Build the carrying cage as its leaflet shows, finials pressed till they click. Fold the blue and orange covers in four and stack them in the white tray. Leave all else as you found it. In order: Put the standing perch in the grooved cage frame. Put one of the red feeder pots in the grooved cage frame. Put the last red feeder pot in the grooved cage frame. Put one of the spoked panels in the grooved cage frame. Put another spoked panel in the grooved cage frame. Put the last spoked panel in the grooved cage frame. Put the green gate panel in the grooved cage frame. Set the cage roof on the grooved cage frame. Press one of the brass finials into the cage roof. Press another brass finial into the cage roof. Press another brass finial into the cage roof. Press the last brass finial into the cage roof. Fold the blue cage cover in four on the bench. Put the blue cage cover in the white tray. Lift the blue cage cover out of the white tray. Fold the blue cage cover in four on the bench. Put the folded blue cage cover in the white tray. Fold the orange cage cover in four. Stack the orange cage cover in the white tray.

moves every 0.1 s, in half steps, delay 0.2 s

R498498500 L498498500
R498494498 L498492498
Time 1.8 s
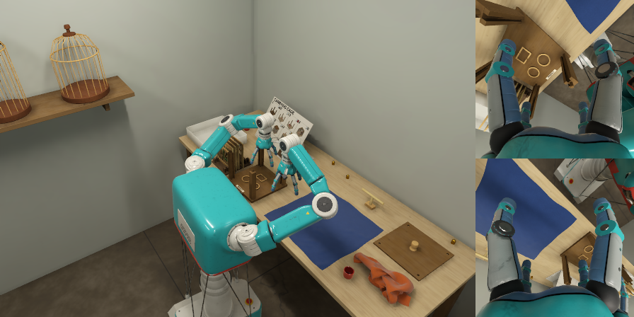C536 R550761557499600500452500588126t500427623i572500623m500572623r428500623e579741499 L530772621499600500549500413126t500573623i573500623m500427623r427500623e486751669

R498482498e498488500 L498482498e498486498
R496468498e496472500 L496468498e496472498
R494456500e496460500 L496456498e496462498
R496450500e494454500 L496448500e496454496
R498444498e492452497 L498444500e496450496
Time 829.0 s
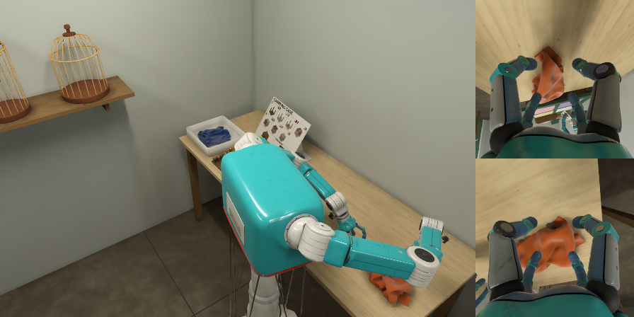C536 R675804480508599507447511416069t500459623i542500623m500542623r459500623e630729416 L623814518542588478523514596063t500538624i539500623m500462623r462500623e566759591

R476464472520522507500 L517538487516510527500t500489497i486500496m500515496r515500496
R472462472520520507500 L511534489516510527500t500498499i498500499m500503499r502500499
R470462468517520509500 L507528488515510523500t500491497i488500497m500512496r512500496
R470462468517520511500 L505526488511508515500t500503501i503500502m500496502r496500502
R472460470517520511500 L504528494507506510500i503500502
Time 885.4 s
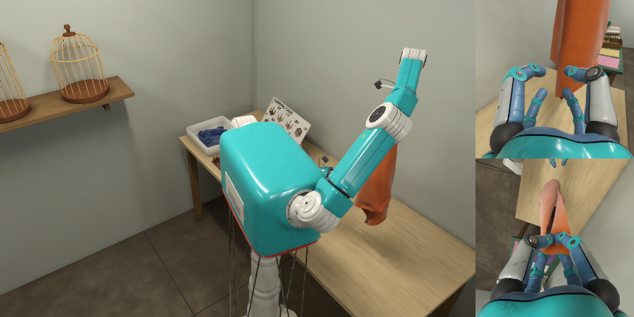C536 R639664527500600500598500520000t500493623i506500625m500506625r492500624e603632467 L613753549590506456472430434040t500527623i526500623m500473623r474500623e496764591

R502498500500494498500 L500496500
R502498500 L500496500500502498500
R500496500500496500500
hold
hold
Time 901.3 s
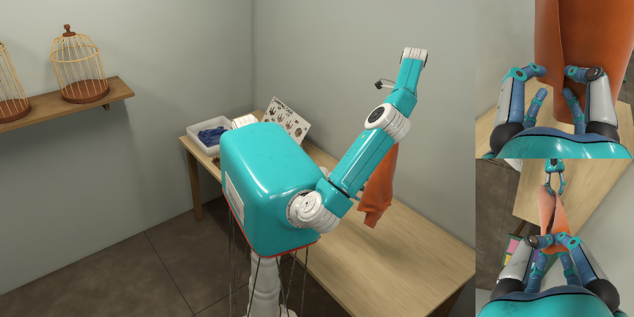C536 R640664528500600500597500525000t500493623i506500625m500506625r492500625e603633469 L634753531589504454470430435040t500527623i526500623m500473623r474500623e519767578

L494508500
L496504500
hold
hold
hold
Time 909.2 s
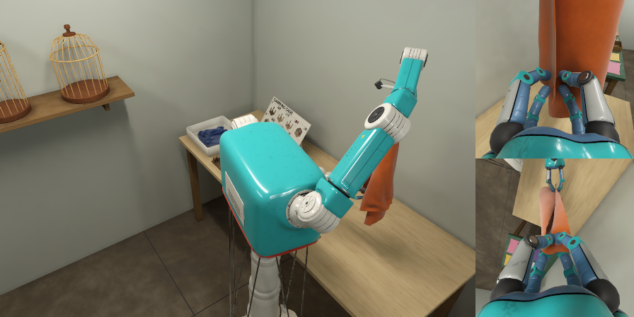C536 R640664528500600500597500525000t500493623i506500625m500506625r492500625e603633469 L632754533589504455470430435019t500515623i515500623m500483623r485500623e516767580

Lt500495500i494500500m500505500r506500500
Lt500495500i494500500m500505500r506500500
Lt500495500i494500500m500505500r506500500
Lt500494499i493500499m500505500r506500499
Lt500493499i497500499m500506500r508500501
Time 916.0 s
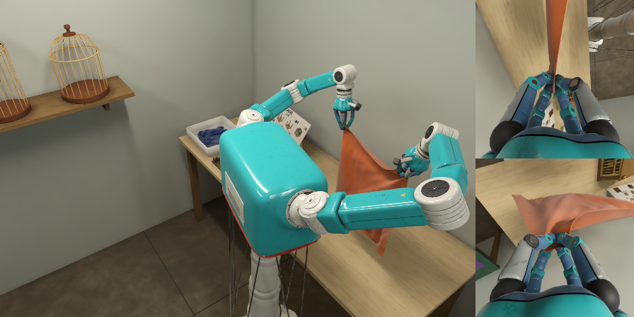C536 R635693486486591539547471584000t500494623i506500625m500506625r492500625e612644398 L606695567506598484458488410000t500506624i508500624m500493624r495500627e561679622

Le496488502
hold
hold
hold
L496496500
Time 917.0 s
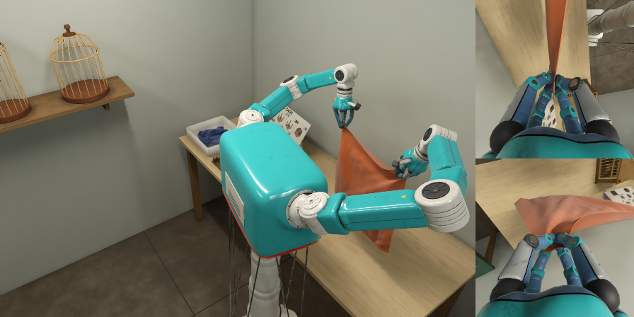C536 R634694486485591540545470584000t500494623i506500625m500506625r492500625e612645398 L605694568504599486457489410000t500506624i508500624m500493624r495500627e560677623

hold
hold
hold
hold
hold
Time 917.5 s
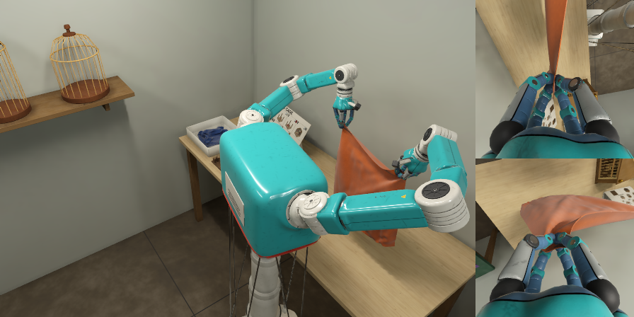C536 R634694486485591540545470584000t500494623i506500625m500506625r492500625e612645398 L605694568504599486457489410000t500506624i508500624m500493624r495500627e560677623

hold
hold
hold
hold
hold
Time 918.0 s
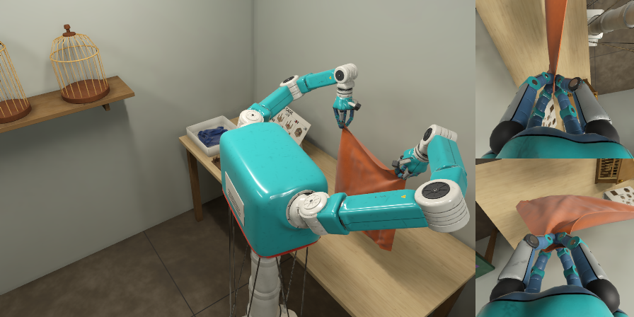C536 R634694486485591540545470584000t500494623i506500625m500506625r492500625e612645398 L605694568504599486457489410000t500506624i508500624m500493624r495500627e560677623

R496500498 L496498498
R494502498 L494500498502500500500e496490502
R490506495502500500500 L490506497e492490505
R486510493504500500500 L486508497502500500500e487490509
R484516493504500500500 L482514495502500502500e485486509
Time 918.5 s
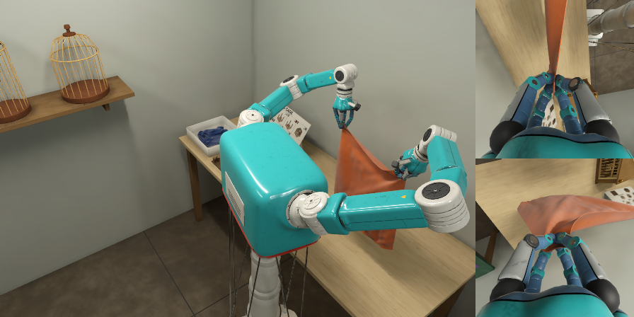C536 R634695486485591540545470584000t500494623i506500625m500506625r492500625e612645397 L605695568505599487457490410000t500506624i508500624m500493624r495500627e559675623

R481522491504500500500 L480518495504500502500e481480511
R477526489506500502500 L474524494506500500500e481484511
R475530486508500503500 L470526492506500500500e481486511
R471536486508500503500 L467532490506500502500e485494509
R467542484508500503500 L465536490506500502500
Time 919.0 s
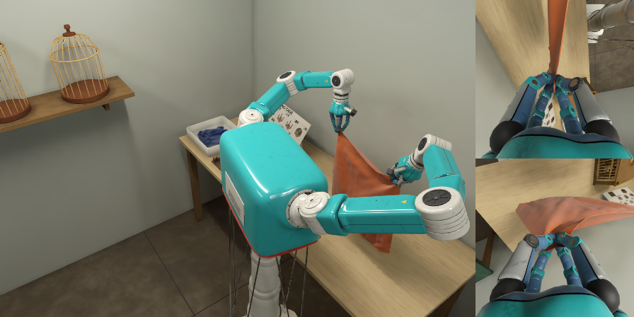C536 R629701484484588544546467582000t500494623i506500625m500506625r492500625e611648392 L600700567504600491457493410000t500506624i508500624m500494624r495500627e554671626

R463548482510500503500 L463542490508500503500
R461552482510500503500 L459546487508500503500
R461554484510498503500 L457550485
R461552484510498503500 L459550487
R463550486508500503500 L461548489
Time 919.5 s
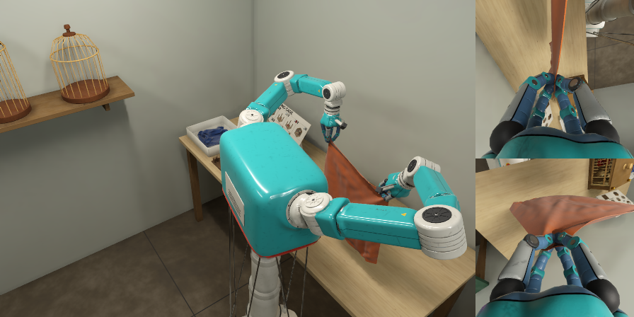C536 R620714480482584551547461579000t500494623i506500625m500506625r492500625e607655384 L590712564501600497457498410000t500506624i508500624m500493624r495500627e553675628

R465546486508500504500e491514483 L465544490
R469540488506500502500 L469540488
R475534490506500500500 L473536490
R477530491506500502500 L476530492
R481524491 L480524493
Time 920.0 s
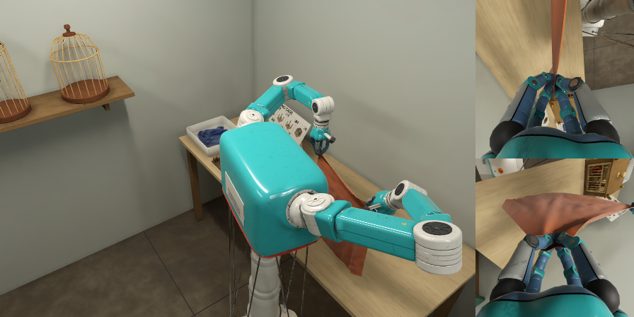C536 R611726477480579557548457577000t500494623i506500625m500506625r492500625e605659379 L581725561501600497457498410000t500506624i508500624m500493624r495500627e551681629

R484518493502500500500 L484518493
R486514497502500500500 L486514495
R490510497502500502500 L490510497
R494506498 L494506498
hold
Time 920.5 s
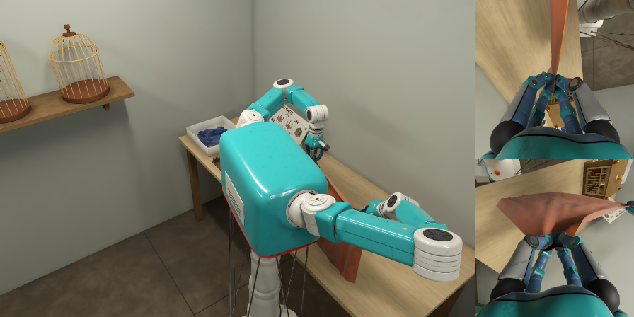C536 R606732475479577560548455575000t500494623i506500625m500506625r492500625e605662378 L576731559501600497457498410000t500506624i508500624m500493624r495500627e551684630

hold
hold
hold
hold
hold
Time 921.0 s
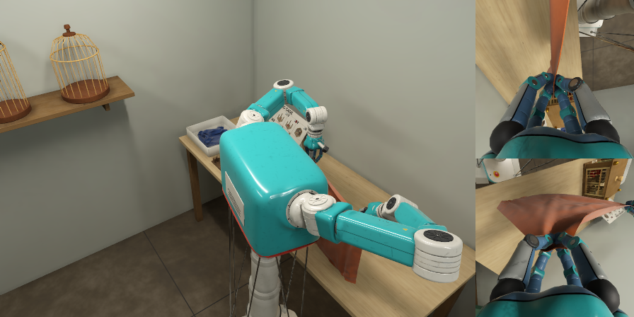C536 R606733475478577560549455575000t500494623i506500625m500506625r492500625e605662377 L576731559501600497457497410000t500506624i508500624m500493624r495500627e551684630

hold
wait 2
R500500500 L498500500
R500504500 L500504502
R504510500 L504512502
R508516503 L506518502
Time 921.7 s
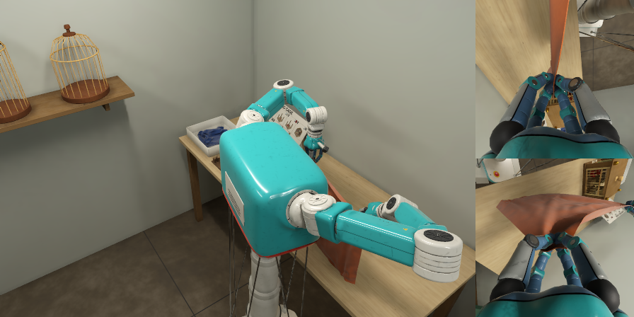C536 R606734475478577560548455575000t500494623i506500625m500506625r492500625e606662378 L576732559501600497457497410000t500506624i508500624m500493624r495500627e551684630

R512520505502500498500 L510522505
R516522505 L516524507
R522520507 L522522507502500500500
R529516510 L527518510
R533514510 L533516512
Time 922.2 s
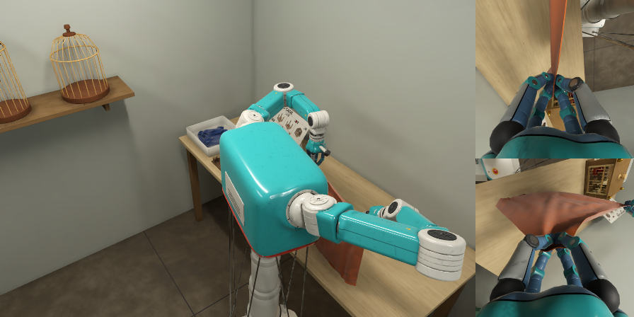C536 R610739477479576561548454575000t500494623i506500625m500506625r492500625e610665381 L580738561501600497457498410000t500506624i508500624m500493624r495500627e551689630

R535512512 L535514514
R537512512 L535512514
R537510512e521508521 L537510514
R537510512e519508519 L537510512
R537508512e519512521 L537510512500500500500
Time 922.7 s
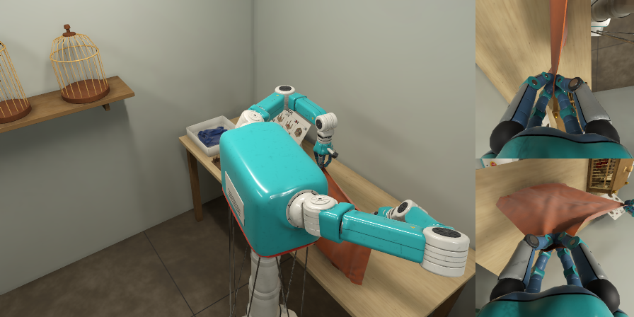C536 R620744480479576561548454575000t500494623i506500625m500506625r492500625e615668386 L590743564501600497457498410000t500506624i508500624m500493624r495500627e552691629

R535510512e517512517 L535510512
R535510510 L533510514
R533514510 L531514512
R533516510 L531518512
R529518510 L529518512
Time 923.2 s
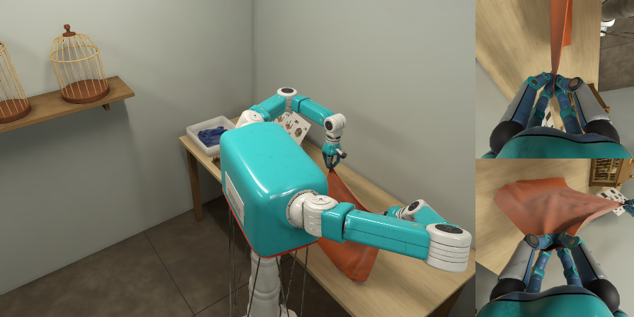C536 R630747484479577561548454575000t500494623i506500625m500506625r492500625e620671391 L600747568501600497457498410000t500506624i508500624m500493624r495500627e554693627

R525518510 L525518510
R520514507 L520516507
R514512505 L514512505
R510508503 L510506505
R506502500 L506504502
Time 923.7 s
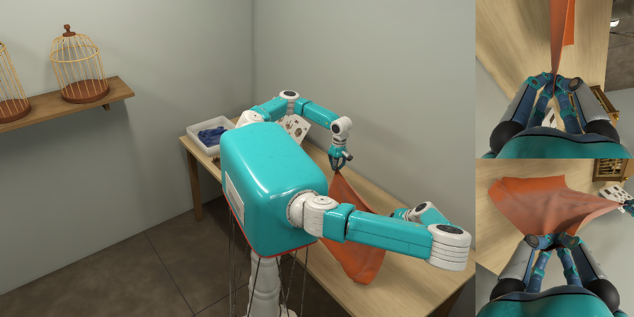C536 R637753486479577561548454575000t500494623i506500625m500506625r492500625e623676395 L607752570501600497457498410000t500506624i508500624m500493624r495500627e556696626

hold
R498498498
hold
hold
hold
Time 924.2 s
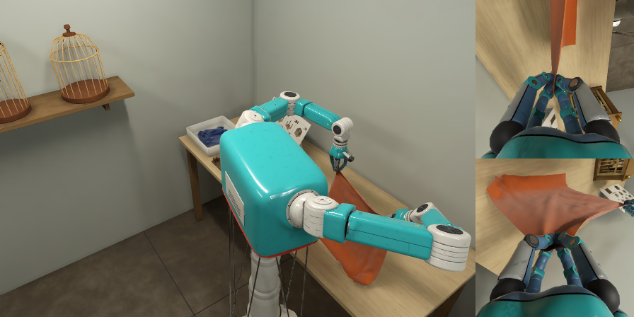C536 R638753486479577561548454575000t500494623i506500625m500506625r492500625e624677395 L608753571501600497457498410000t500506624i508500624m500493624r495500627e557697625

hold
hold
hold
hold
hold
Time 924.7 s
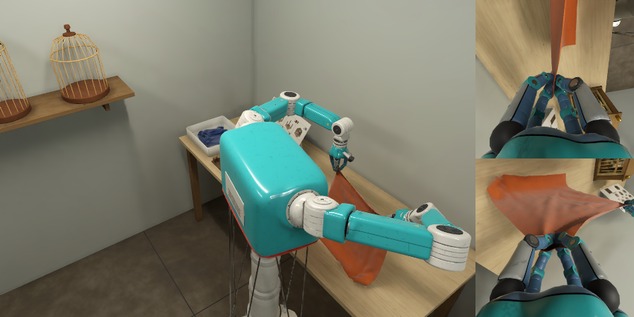C536 R638753486479577561548454575000t500494623i506500625m500506625r492500625e624677395 L608753571501600497457498410000t500506624i508500624m500493624r495500627e557697625

R496494500 L496496500
R494488498 L494494500
R488480495 L492492497
R482474495 L488488495
R480470493e490474493 L486486493
R478466493e487474487 L486486495
R478466493500500502500e487478487 L486488495
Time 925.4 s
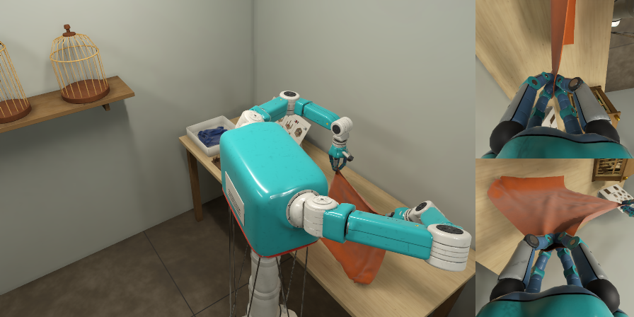C536 R635749486479577561548454575000t500494623i506500625m500506625r492500625e622673393 L606751570501600497457498410000t500506624i508500624m500493624r495500627e556696626

R482472493e489484489 L486490495
R486480495e492490494 L490492495498498502500
R490486497e496494498 L494494498
Re498498498 L496496500500500500500
hold
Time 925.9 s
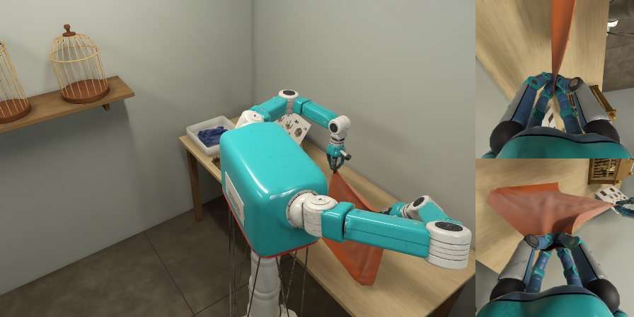C536 R631743484478576561549455575000t500494623i506500625m500506625r492500625e619669391 L603749569501600496458497409000t500506624i508500624m500493624r495500627e555695627

R498496498
hold
hold
R498498500
hold
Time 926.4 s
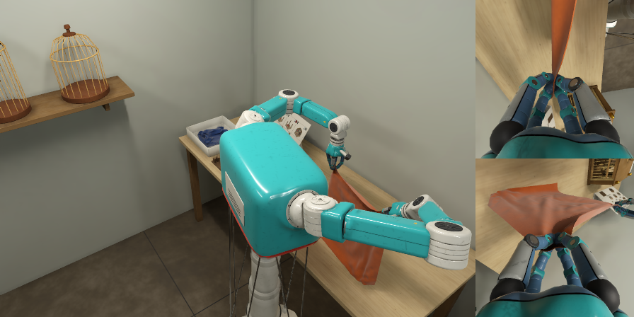C536 R631742484478576561549455575000t500494623i506500625m500506625r492500625e619669390 L603749569501600497457497410000t500506624i508500624m500493624r495500627e555695627

hold
hold
hold
hold
hold
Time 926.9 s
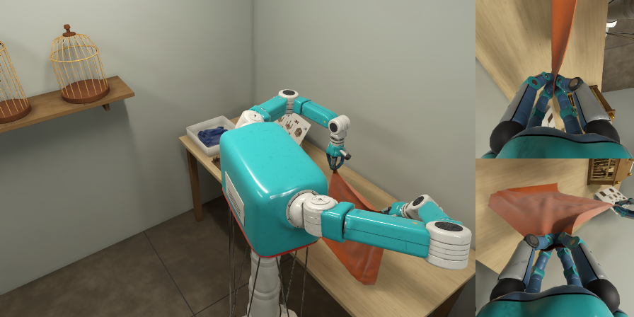C536 R631742484478576561549455575000t500494623i506500625m500506625r492500625e619669390 L603749569501600497457497410000t500506624i508500624m500493624r495500627e555695627

R500496498 L500496498
R502496498 L502494498
R504496500 L502490500
R506494500 L504486500
R510492501 L508482501
R514492501 L512480501
R520492503 L514478503
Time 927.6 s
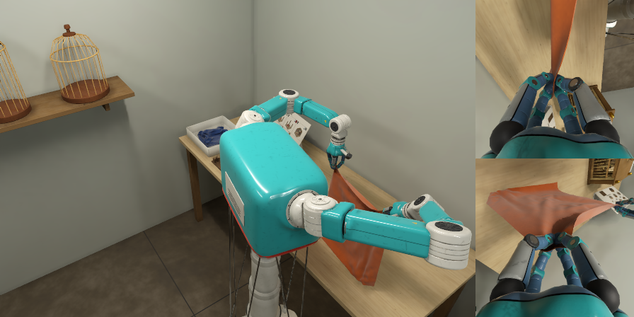C536 R632742484478576561549455575000t500494623i506500625m500506625r492500625e619669391 L604747569501600497457497410000t500506624i508500624m500493624r495500627e556694626

R522490503 L516476503
R526490504 L520474503
R528488506500498498500 L524472506
R532486508 L528472506
R536486508 L532474508
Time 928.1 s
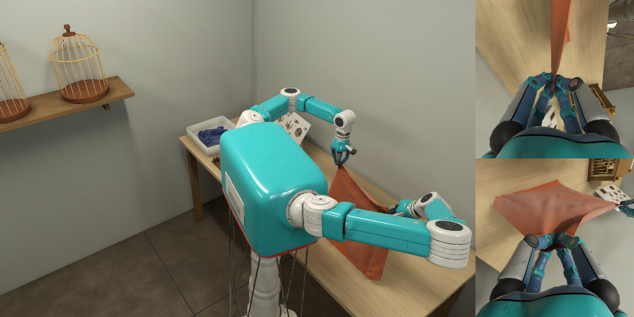C536 R639740485478577561549455575000t500494623i506500625m500506625r492500625e621670393 L609741570501600497457497410000t500506624i508500624m500493624r495500627e559691624

R537486510 L533476510
R537486510 L533478510
R533486510 L531482510500500498500
R531484510e512496525 L531484510
R527486510 L527486512
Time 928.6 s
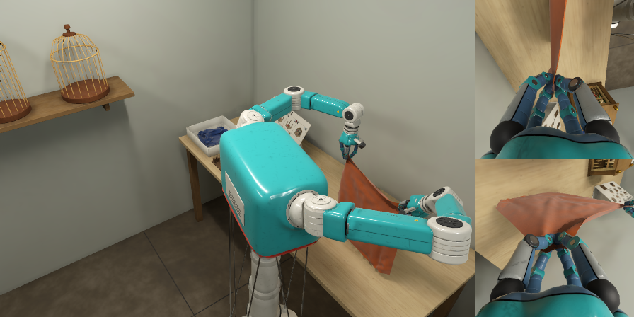C536 R649737488478577561548454575000t500494623i506500625m500506625r492500625e624672398 L619736572501600497457497410000t500506624i508500624m500493624r495500627e563688621

R525488510 L525490512
R522490507 L522492507
R518490505 L518492507
R514490505 L514494507
R508492504 L510496505
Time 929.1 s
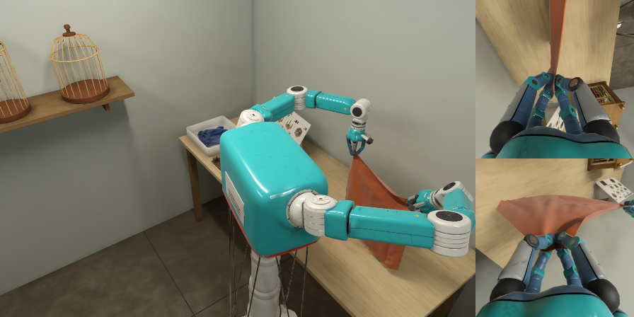C536 R657735491478577561548454575000t500494623i506500625m500506625r492500625e626672403 L627733575501600497457498410000t500506624i508500624m500493624r495500627e565687618

R506494502 L506496502
R504494500 L504496500
L500496500
hold
hold
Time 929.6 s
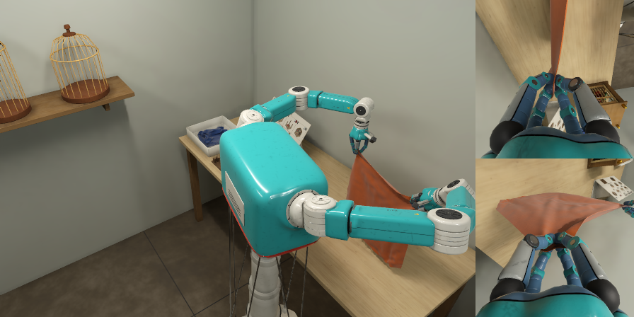C536 R659734492478577560548454575000t500494623i506500625m500506625r492500625e627672404 L629733576501600497457498410000t500506624i508500624m500493624r495500627e566687617

hold
hold
hold
hold
hold
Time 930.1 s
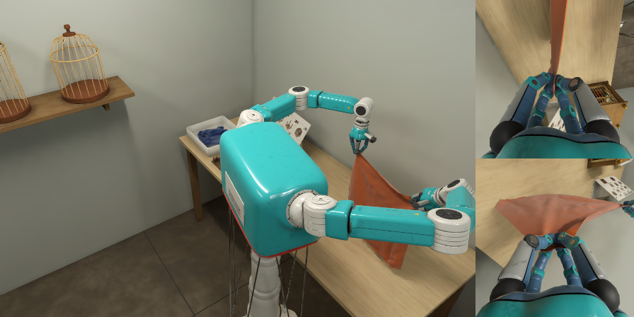C536 R659734492478577560548454575000t500494623i506500625m500506625r492500625e627672404 L629733576501600497457498410000t500506624i508500624m500493624r495500627e566687617

hold
hold
hold
hold
hold
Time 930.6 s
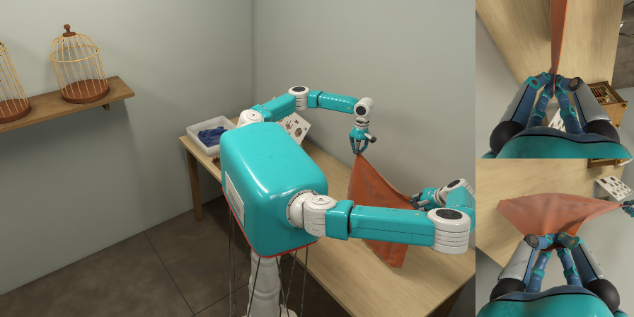C536 R659734492478577560548454575000t500494623i506500625m500506625r492500625e627672404 L629733576501600497457498410000t500506624i508500624m500493624r495500627e566687617

hold
hold
hold
hold
R496500498 L498500500
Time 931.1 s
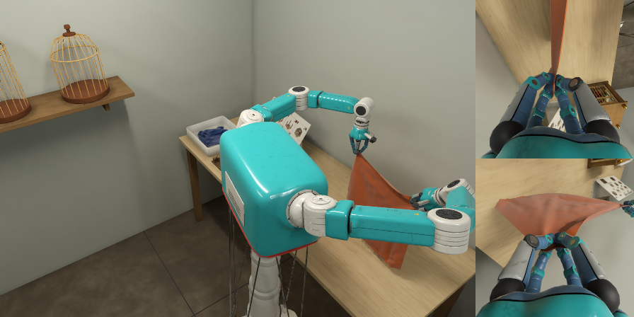C536 R659734492478577560548454575000t500494623i506500625m500506625r492500625e627672404 L629733576501600497457498410000t500506624i508500624m500493624r495500627e566687617

R496504498 L496504498
R494510498 L492510497
R490514495 L490514497
R486518493 L486518497
R482520493 L482520495500500502500
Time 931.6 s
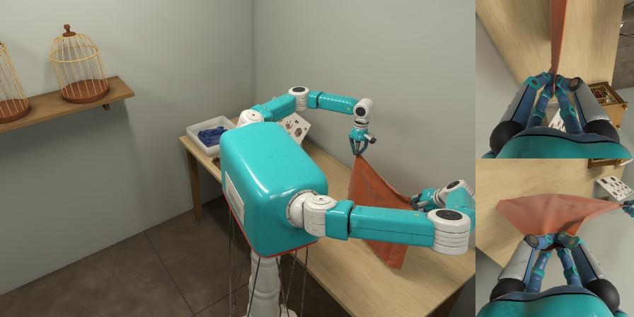C536 R658736492478577561548454575000t500494623i506500625m500506625r492500625e627673404 L628735576502600497457498410000t500506624i508500624m500493624r495500627e566688618

R475520490 L475520490
R469520488500500502500 L469518488
R465516488 L465516488
R465514488e489492481 L463514488
R463512486 L463512488
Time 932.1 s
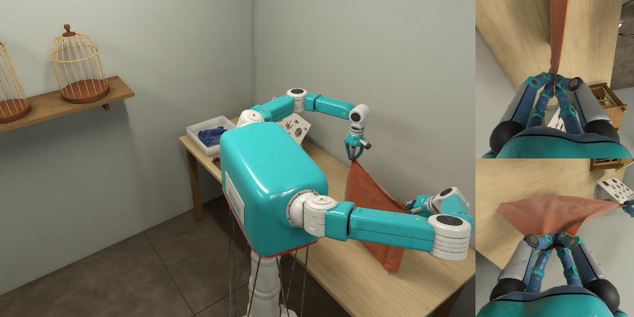C536 R652742490478576561548455575000t500494623i506500625m500506625r492500625e626675400 L622741574501600497457497410000t500506624i508500624m500493624r495500627e563691620

R463512488 L463512488
R463512486 L463512488
R465512486498500500500 L463512488
R467514488 L465514488
R467518490 L467516488
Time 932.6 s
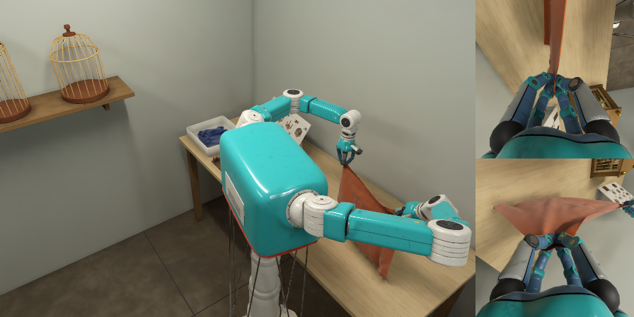C536 R643746486478576561548455575000t500494623i506500625m500506625r492500625e623674395 L613745570501600497457497410000t500506624i508500624m500493624r495500627e559693624

R471518488 L471518490
R475518488 L475518490
R478516493 L478516493
R482514495 L482512495
R488508495 L488508497
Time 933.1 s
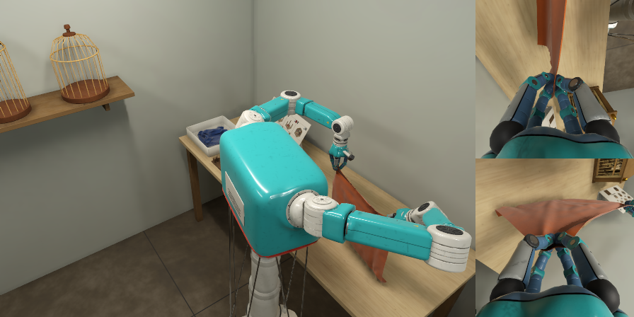C536 R635751483478577560549455575000t500494623i506500625m500506625r492500625e622675392 L605750568501600497457497410000t500506624i508500624m500493624r495500627e557696625

R492504496 L492504497
R496500498
L498498500
hold
hold
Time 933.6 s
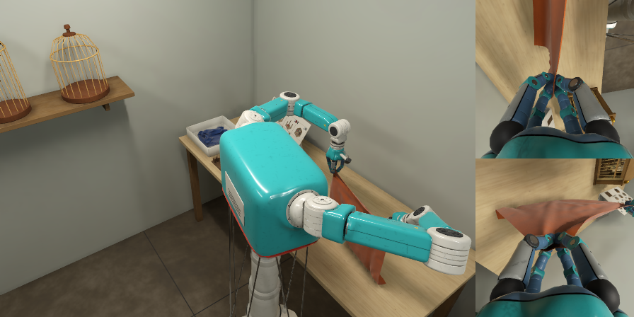C536 R633753483478577560549455575000t500494623i506500625m500506625r492500625e621676392 L603752567501600496457497410000t500506624i508500624m500493624r495500627e556697625

hold
hold
hold
hold
hold
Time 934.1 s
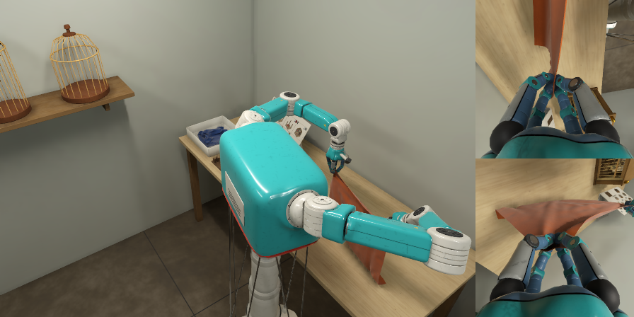C536 R633753483478577560548455575000t500494623i506500625m500506625r492500625e621676392 L603752567501600496457497410000t500506624i508500624m500493624r495500627e556697625

R496500498 L496500498
R492504497 L492504497
R486512495e500498500 L484512495
R480520493 L478520493e496506502
R473526490 L473528490500500498500
R467534488502500498500 L467534490
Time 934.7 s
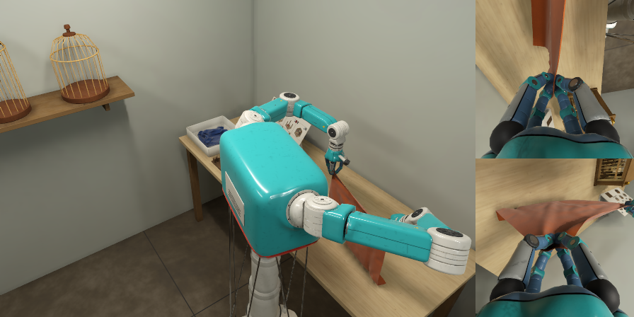C536 R631756482478577560548455575000t500494623i506500625m500506625r492500625e622676392 L601755566501600496457497410000t500506624i508500624m500493624r495500627e556698626

R463540486 L461540487
R459542485 L459542487
R459544485 L457542485
R457544485 L457544485
R457542485 L457544485
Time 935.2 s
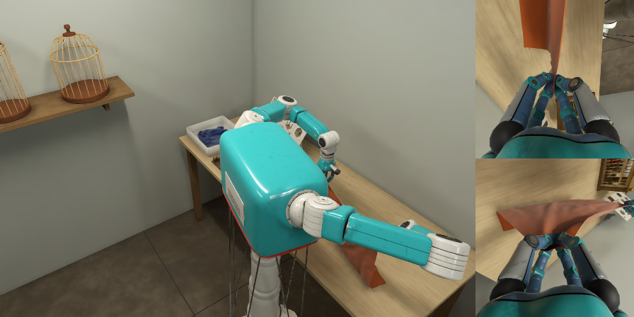C536 R621767479478576561548454575000t500494623i506500625m500506625r492500625e621680390 L591766563501600497457497410000t500506624i508500624m500493624r495500627e552705627

R457542485e509508513 L457542485
R459544485 L459544485
R465546486498500502500 L463546488500500502500
R469546488 L467544488
R475544490498500502500 L473542490500500504500
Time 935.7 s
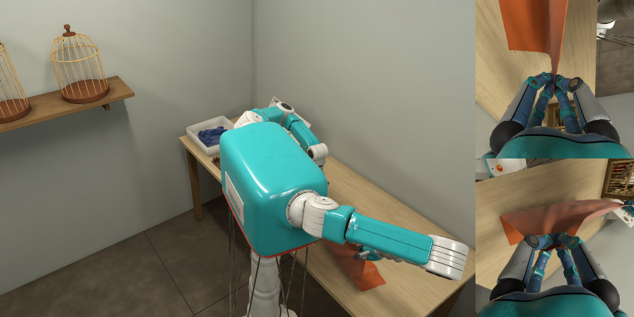C536 R610780475478576561548455575000t500494623i506500625m500506625r492500625e623685393 L580779559501600496457497410000t500506624i508500624m500493624r495500627e549714626

R480536493498500502500 L478536493
R484528493 L484528495500500502500
R488518495500500502500 L488518497
R494510496 L492510497
L496504498
